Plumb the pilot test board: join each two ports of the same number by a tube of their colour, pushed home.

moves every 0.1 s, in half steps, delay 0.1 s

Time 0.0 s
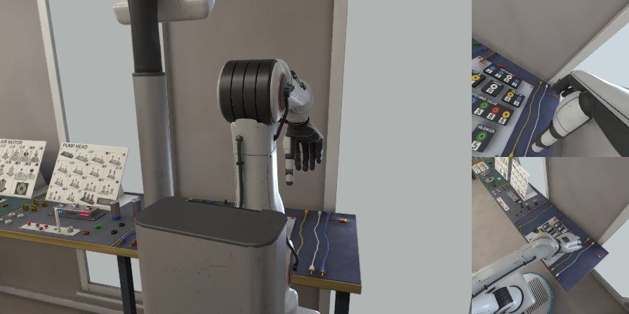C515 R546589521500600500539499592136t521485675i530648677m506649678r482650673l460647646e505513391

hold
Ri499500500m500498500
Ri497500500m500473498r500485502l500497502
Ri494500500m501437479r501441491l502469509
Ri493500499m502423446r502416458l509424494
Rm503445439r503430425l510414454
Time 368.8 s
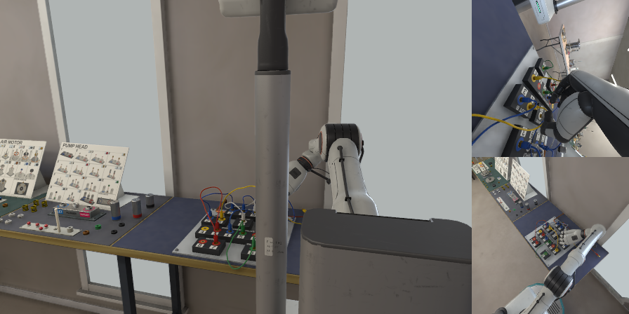C515 R529631556441576528451494413011t525543654i525590656m509562606r486557594l470555584e566554471

R513464501496520509500
R506488499499506504500
hold
hold
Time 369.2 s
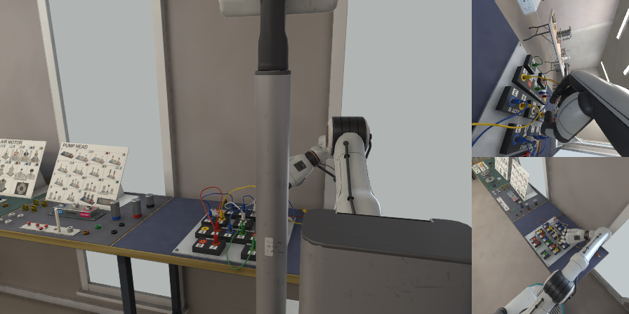C515 R531625557441573533441488420011t525544654i525590656m509562606r486557594l470555584e569548467

R506478501497514507500
R513460503494530511500
R519452504493536514500
R515458505493536514500
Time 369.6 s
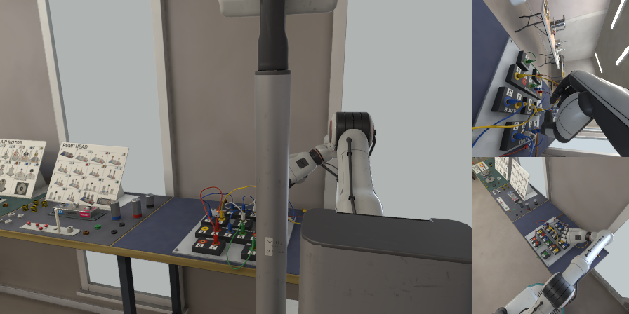C515 R533619558442571539431482430011t525544654i525590656m509562606r486557594l470555584e570545465

R516462507493536514500
R515466505493536516500
R516470507493536516500
R516472507493534516500
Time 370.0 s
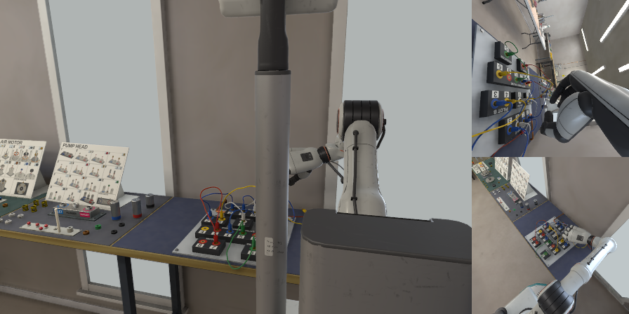C515 R537612561446568550417470452011t525544654i525590656m509562606r486557594l470555584e572537457

R516474509493534514500
R516478509493536514500
R516480509493536516500
R516484509495536515500
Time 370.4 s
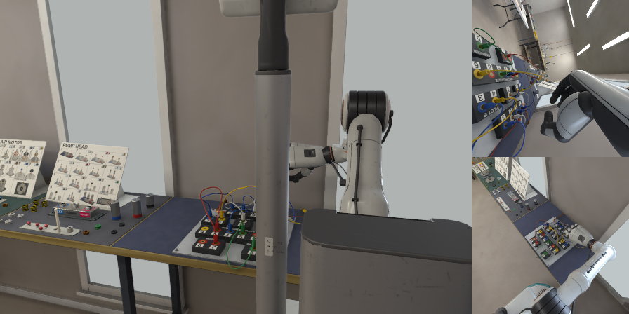C515 R540607564454566559412458477011t525544654i525590656m509562606r486557594l470555584e573531449

R517486511495536515500
R517488511495534515500
R517490513495534515500
R517490513495536515500
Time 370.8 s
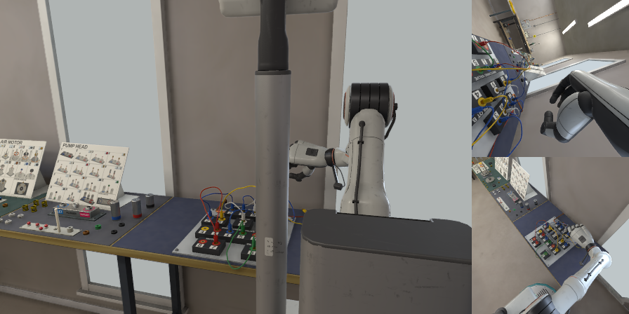C515 R544604567463563568415447503011t525544654i525590656m509562606r486557594l470555584e571526443

R517492513495536515500
R517494513495536515500
R517498515495536515500
R517498515497534515500
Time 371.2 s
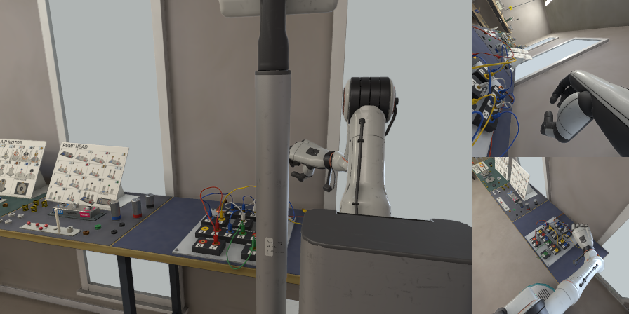C515 R549603571474563573426438527011t525544654i525590656m509562606r486557594l470555584e569523437

R519498514497534515500
R519500514497536515500
R520502516495536515500
R518502517495536515500
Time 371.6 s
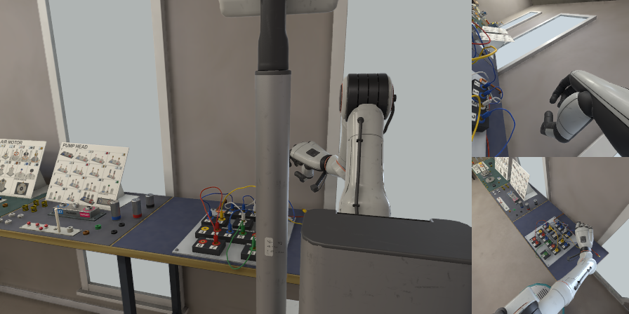C515 R554604575486563576444431547011t525544654i525590656m509562606r486557594l470555584e567521434

R518504517495536515500
R520506516495536515500
R520506518493534514500
R518506519493534516500
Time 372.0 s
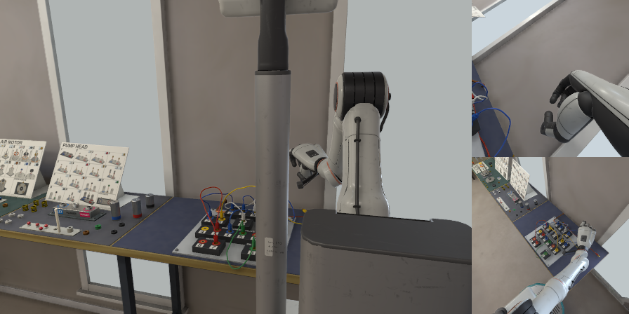C515 R559605579497566575468428562011t525544654i525590656m509562606r486557594l470555584e563520433

R518508519493534516500
R518510517491534516500
R518510517492534518500
R518512517492534518500
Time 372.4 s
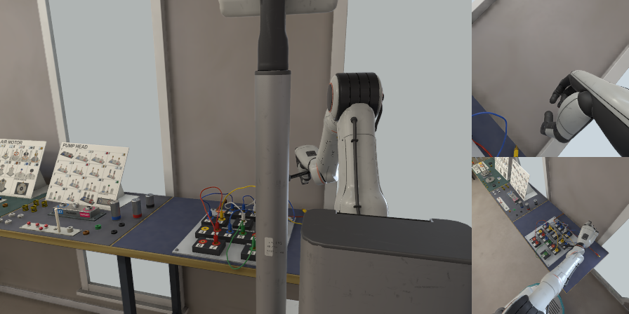C515 R564608583506571570494431572011t525544654i525590656m509562606r486557594l470555584e560520434

R517516515492532518500
R515516515492532520500
R515518513492532520500
R513520514492532520500
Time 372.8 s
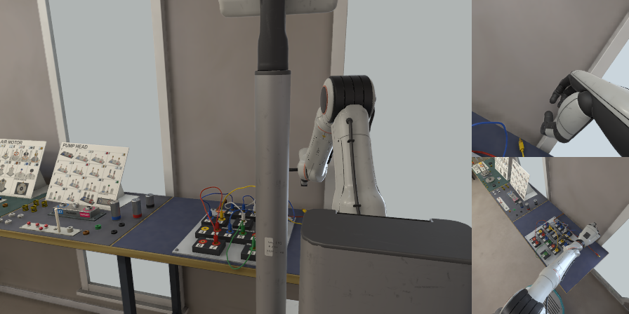C515 R568613586510578562523437574011t525544654i525590656m509562606r486557594l470555584e558522437

R515522511492532520500
R514526509492532520500
R514526507492534520500
R512528508492532520500
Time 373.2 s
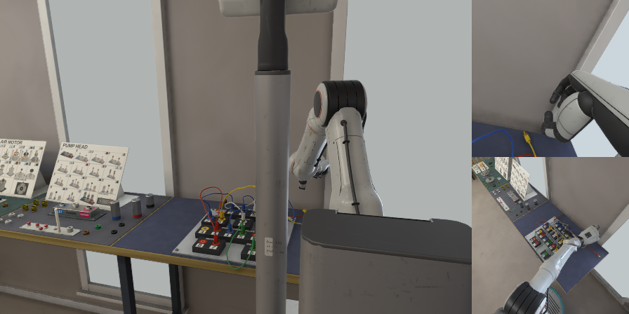C515 R571619588510583555549448570011t525544654i525590656m509562606r486557594l470555584e555524442

R510532508492532520500
R513536505492532518500
R511536504490532519500
R511538504490532521500
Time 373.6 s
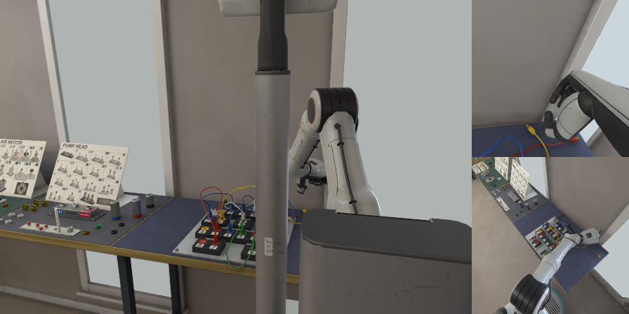C515 R573628589508588547572462558011t525544654i525590656m509562606r486557594l470555584e553529449

R509542502490530521500
R510546500490530521500
R508548500489530523500
R508550500489528523500
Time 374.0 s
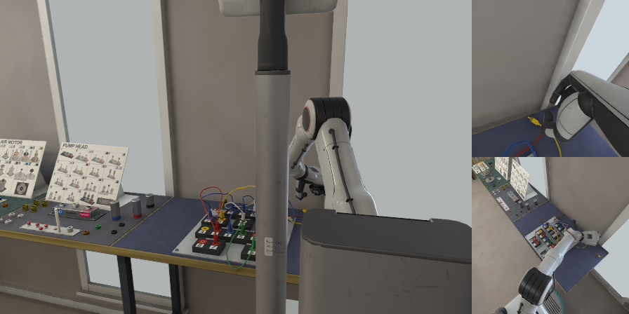C515 R574638589503592539589479542011t525544654i525590656m509562606r486557594l470555584e552535456

R508552498490524519500
R505548497493518514500
R503528497496510509500
hold
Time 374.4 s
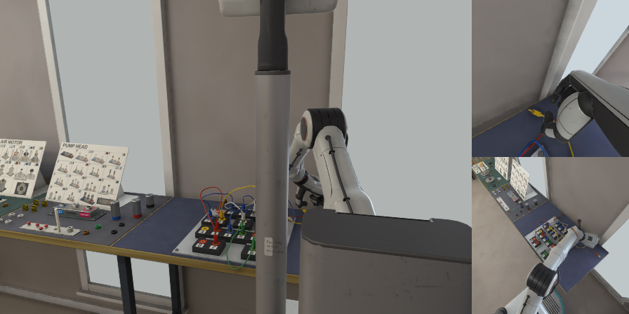C515 R575649589496594533596494527011t525544654i525590656m509562606r486557594l470555584e552542463

hold
hold
hold
R495508507
R491516514
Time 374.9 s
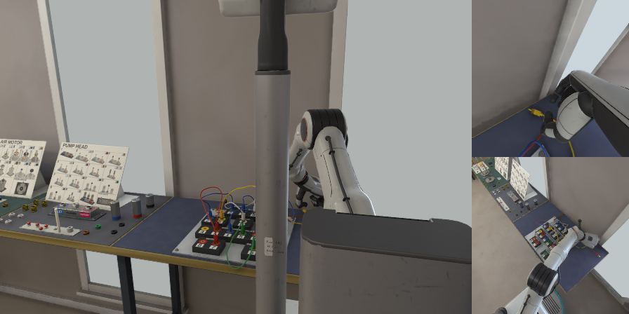C515 R575649589496594533596495527011t525544654i525590656m509562606r486557594l470555584e552543464

R486524519500502500500
R488526521
R492528518
R496524511
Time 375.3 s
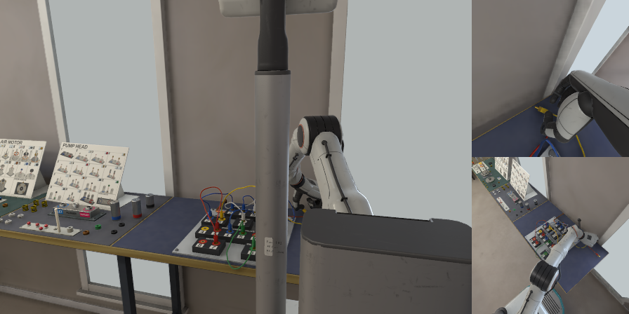C515 R573654593496595532596495526011t525544654i525590656m509562606r486557594l470555584e551548468

R497518505
R498514502
hold
hold
